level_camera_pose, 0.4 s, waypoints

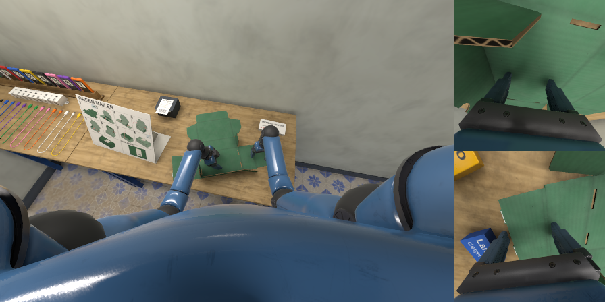R 192 866 406, -3 100 0, -98 -3 -18, 86. L -49 860 360, 41 91 7, -18 0 98, 71. Base. Camera 879, 0 90 44, 100 0 0
R548716352497600500402497482086 L488715340541591507482500598071 B500500500

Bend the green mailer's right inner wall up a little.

R547719352499600500402499482078 L488717340541591508482500598072
